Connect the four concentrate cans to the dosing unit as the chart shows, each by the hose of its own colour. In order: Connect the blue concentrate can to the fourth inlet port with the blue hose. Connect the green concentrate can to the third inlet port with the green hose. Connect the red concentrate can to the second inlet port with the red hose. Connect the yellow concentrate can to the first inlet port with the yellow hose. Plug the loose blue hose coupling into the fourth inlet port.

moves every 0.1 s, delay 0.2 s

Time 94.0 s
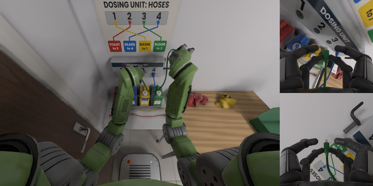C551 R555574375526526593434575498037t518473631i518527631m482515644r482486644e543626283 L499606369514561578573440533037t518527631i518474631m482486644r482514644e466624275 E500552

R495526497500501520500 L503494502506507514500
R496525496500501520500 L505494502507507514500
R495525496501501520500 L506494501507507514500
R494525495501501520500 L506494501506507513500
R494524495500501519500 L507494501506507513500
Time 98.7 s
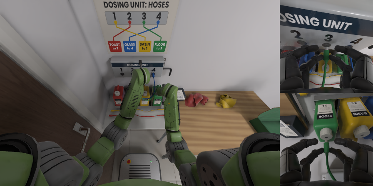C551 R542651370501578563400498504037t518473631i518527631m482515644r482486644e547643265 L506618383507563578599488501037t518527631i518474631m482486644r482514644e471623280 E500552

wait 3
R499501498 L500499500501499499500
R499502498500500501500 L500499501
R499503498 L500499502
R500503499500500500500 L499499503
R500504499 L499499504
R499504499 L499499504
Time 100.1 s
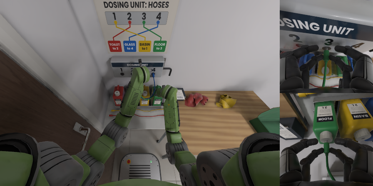C551 R542654370500577563400497504037t518473631i518527631m482514644r482486644e548644264 L506618387507562578599487501037t518527631i518474631m482486644r482514644e471622282 E500552

hold
hold
hold
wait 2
R500504499 L499500503
R500507499 L499500505
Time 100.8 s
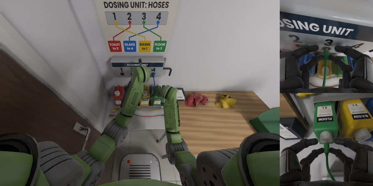C551 R542654371500577563400497504037t518473631i518527631m482515644r482486644e548644264 L507618387507562578599487501037t518527631i518474631m482486644r482514644e471622283 E500552

hold
L500500503
R499500501 L500500501
R499498501 L500500500
L500500499
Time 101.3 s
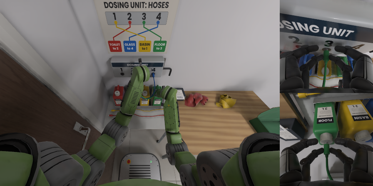C551 R542656371500577563400497504037t518473631i518527631m482514644r482487644e548644264 L507618388507562578599487501037t518527631i518474631m482486644r482514644e472622284 E500552

hold
hold
hold
hold
hold
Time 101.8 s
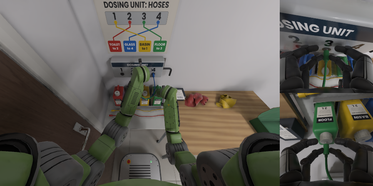C551 R542655370500578563400497504037t518473631i518527631m482513643r482487644e548644264 L507618387507562578599487501037t518527631i518474631m482486644r482514644e471622283 E500552

hold
R500501499
R500503499
R500504500
R500504500
hold
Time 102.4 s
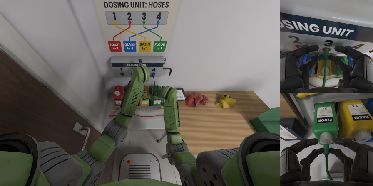C551 R542655370500578563400497504037t518473631i518527631m482514643r482486644e548644264 L507618387507562578599487501037t518527631i518474631m482486644r482514644e471622283 E500552

hold
R499502500
R499500500
hold
hold
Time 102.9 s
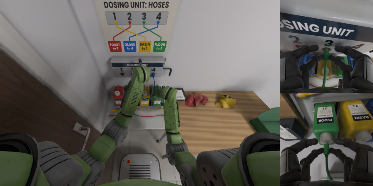C551 R542656370500577563400497504037t518473631i518527631m482514643r482486644e548644263 L507618387507562578599487501037t518527631i518474631m482486644r482514644e471622283 E500552

R500501500
R500502501
R500503502
R499504502
R499505501
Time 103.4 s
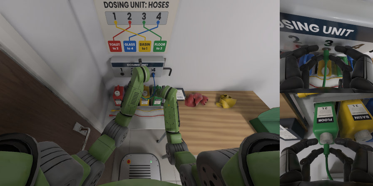C551 R542656371500577563400497504037t518473631i518527631m482514643r482486644e548644264 L507618387507562578599487501037t518527631i518474631m482486644r482514644e471622283 E500552

hold
R500505498
R500503496
R499501497
R499500500
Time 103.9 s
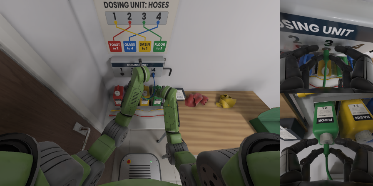C551 R542656371500577563400497504037t518473631i518527631m482514643r482486644e548644264 L507618387507562578599487501037t518527631i518474631m482486644r482514644e471622283 E500552

hold
R500500500
hold
hold
Rm500510499r500490499
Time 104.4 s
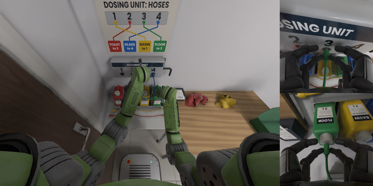C551 R542656370500578563400497504037t518473631i518527631m482514644r482486644e548644263 L507618387507562578599487501037t518527631i518474631m482486644r482514644e471622282 E500552

Rm500508498r500492498
Rm500508498r500492498
Rm500509501r500491501
Rm500504503r500496503
Rm500500503r500499503
Rm500498503r500502503
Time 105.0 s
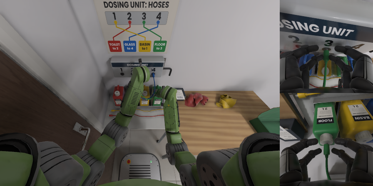C551 R542656370500578563400497504037t518473631i518527631m482523642r482477642e548644263 L507618387507562578599487501037t518527631i518474631m482486644r482514644e471622282 E500552

hold
hold
Rm500499501
hold
hold
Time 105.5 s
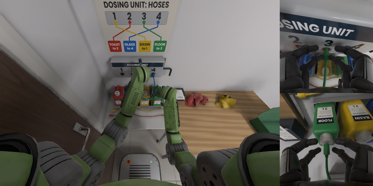C551 R542656370500578563400497504037t518473631i518527631m482524646r482477647e548644263 L507618387507562578599487501037t518527631i518474631m482486644r482514644e471622282 E500552

Lm500497499r500503499
Lm500491499r500509499
Lm500492498r500508498
Lm500492497r500510498
R499499499 Lm500494501r500505501
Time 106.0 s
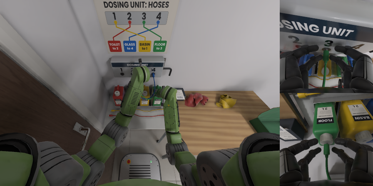C551 R542656370500578563400497504037t518473631i518527631m482523647r482477647e548644263 L507618387507562578599487501037t518527631i518474631m482481644r482518643e471622282 E500552

Lm500498503r500502503
Lm500502503r500498503
Lm500502503r500498503
Lm500502502
hold
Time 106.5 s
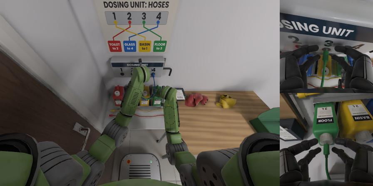C551 R542656370500578563400497504037t518473631i518527631m482523647r482477647e548644263 L507618387507562578599487501037t518527631i518474631m482476645r482524645e471622282 E500552

hold
hold
R500494498500500499500 L499499495
R500490497500499498500 L498499491500501501500
R500487496 L498498489
R499488496500499498500 L498498490501501501500
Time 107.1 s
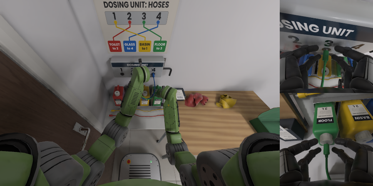C551 R542656370500578563400497504037t518473631i518527631m482523647r482477647e548644263 L507618387507562578599487501036t518526631i518474631m482477647r482523647e471622282 E500552

R499491497 L499499493
L499499497
R500499499
hold
hold
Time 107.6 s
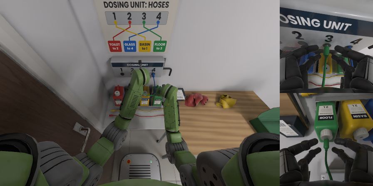C551 R542651369502578563400500502037t518473631i518527631m482523647r482477647e547643265 L506617383507562578599488500036t518526631i518474631m482477647r482523647e470623279 E500552

hold
Rm500490501r500510501
hold
Rm500489500r500511500
Rm500491499r500509499
hold
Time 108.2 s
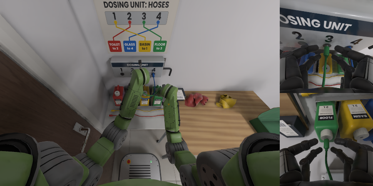C551 R542651369502578563400500502037t518473631i518527631m482517648r482483648e547643264 L506617383507562578599488500036t518526631i518474631m482477647r482523647e470623279 E500552

Rm500492498r500509498
Rm500489497r500512497
Rm500486495r500515496
Rm500484494r500516494
Rm500482492r500518492
Rm500481491r500517492
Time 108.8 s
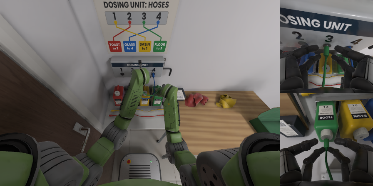C551 R542651369502578563400500502037t518473631i518527631m482511648r482490648e547643265 L506617383507562578599488500036t518526631i518474631m482477647r482523647e470623279 E500552

hold
Lm500508500r500492500
Lm500510501r500490501
Lm500511501r500490501
Lm500510500r500490500
Lm500507499r500493499
Lm500511497r500489497
